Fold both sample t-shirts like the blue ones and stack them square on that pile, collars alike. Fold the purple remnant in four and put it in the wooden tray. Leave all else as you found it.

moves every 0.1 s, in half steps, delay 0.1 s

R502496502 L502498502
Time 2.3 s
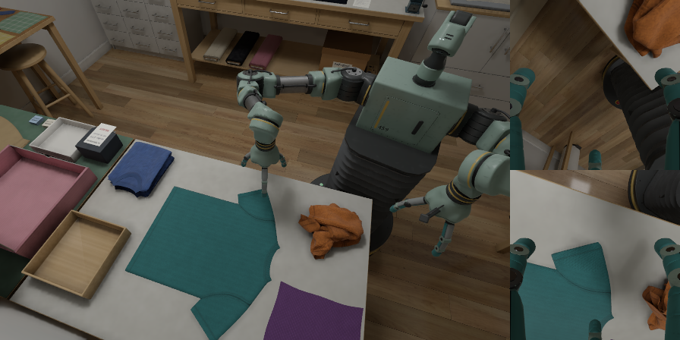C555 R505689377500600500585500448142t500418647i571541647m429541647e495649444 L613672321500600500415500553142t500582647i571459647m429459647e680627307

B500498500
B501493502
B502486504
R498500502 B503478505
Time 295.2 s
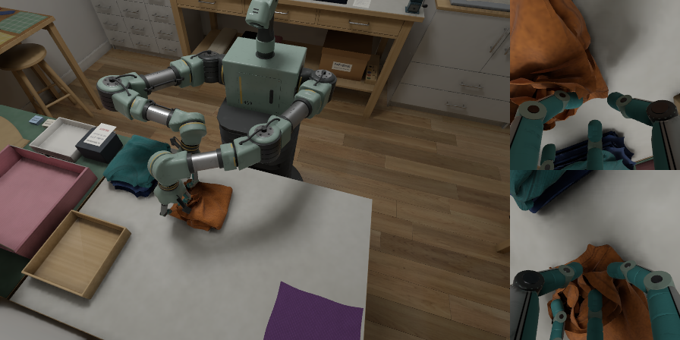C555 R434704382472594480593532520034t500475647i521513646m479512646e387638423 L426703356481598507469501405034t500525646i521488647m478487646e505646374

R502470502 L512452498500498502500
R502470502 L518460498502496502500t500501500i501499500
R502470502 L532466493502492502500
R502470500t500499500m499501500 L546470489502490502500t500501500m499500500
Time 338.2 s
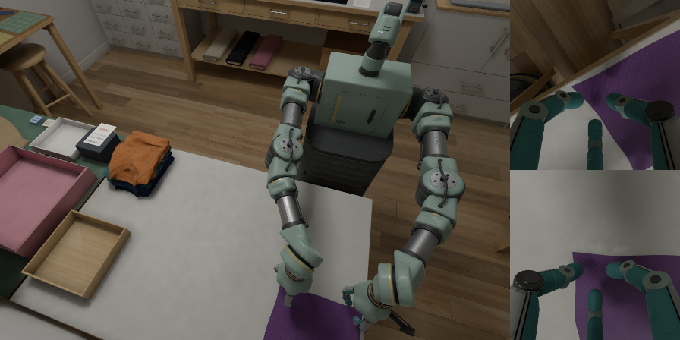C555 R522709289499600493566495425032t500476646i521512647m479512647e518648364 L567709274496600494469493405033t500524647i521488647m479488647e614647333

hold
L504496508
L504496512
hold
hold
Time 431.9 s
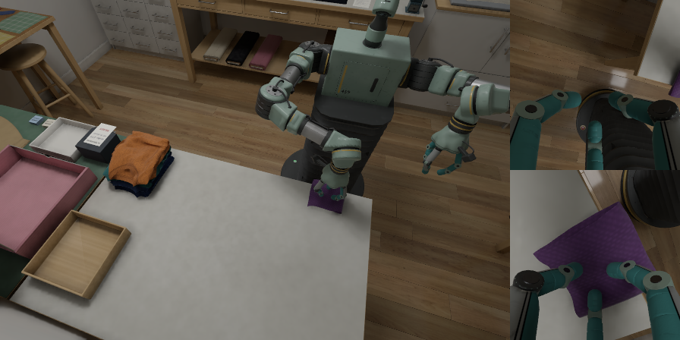C555 R565711370500600500598500520033t500475647i521512646m479512646e511643416 L640675370493598480411485457038t500527647i523486646m477486647e712631391

R502482516486500504500t500496500i504502500m496503500
R506484522484500506500t500497500i503502500m497502500
R509484526482500506500t500495500i504503500m495503500
R511486530482500506500m497502500
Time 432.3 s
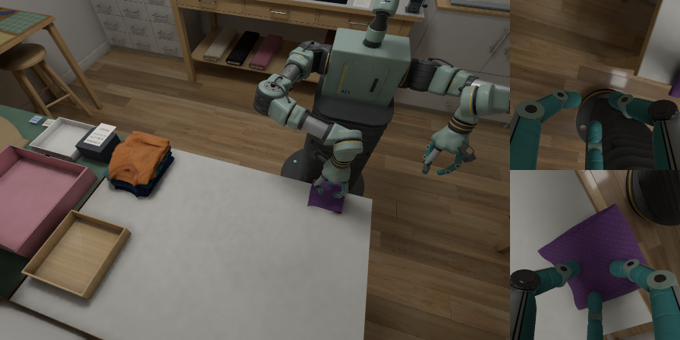C555 R565708372498600493598504520042t500471647i525514647m475515646e510640417 L640675370493598480411485457038t500527647i523486646m477486647e712631391

R511488532482500506500t500495500i505503500m495502500
R511490532482500506500m497502500
R511492530482500506500t500495500i505503500m495503500
R509494526482500506500t500496500
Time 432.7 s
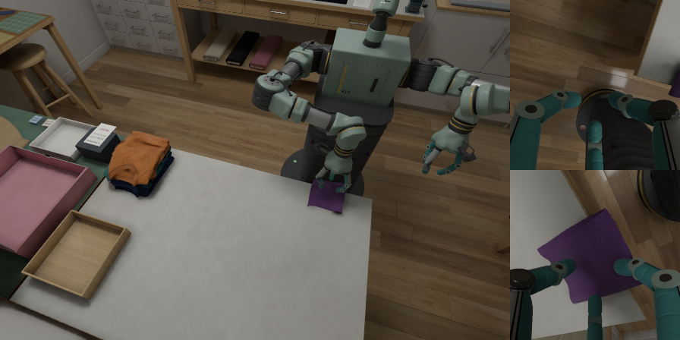C555 R567706377494598482598510519053t500465647i530518647m470517646e509636418 L640675370493598480411485457038t500527647i523486646m477486647e712631391

R506498524482500506500t500494500i505503500m495503500
R504502520482500506500i504502500
R504506518480500506500t500494500i505503500m495503500
R504508516480500506500i504502500
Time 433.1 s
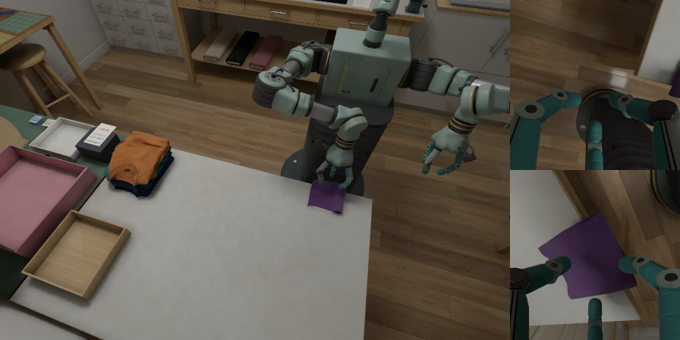C555 R568706380490595471597516518065t500459647i535520647m465520646e509633419 L640675370493598480411485457038t500527647i523486646m477486647e712631391

R502514514482500506500t500494500i505503500m494503500
R502516512482500506500t500496500i504502500m496502500
R502520510482500506500t500495500i505503500m495503500
R502520508482500506500
